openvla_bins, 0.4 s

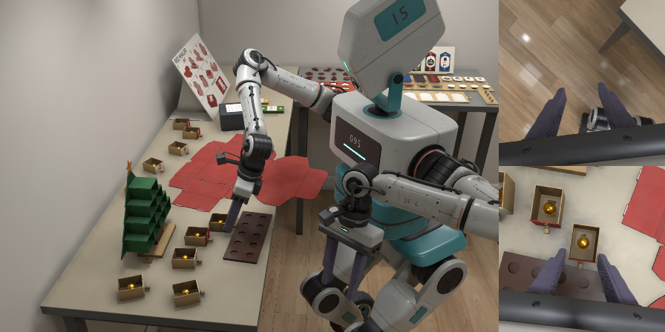R -55 156 1364, -31 79 53, 15 -51 85, 56. L 199 265 1054, -9 91 39, -70 -34 63, 57. Base. Camera 1649, -3 -86 -50

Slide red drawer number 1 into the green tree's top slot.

126 133 131 128 127 128 97 128 128 128 128 128 128 113 128 128 128
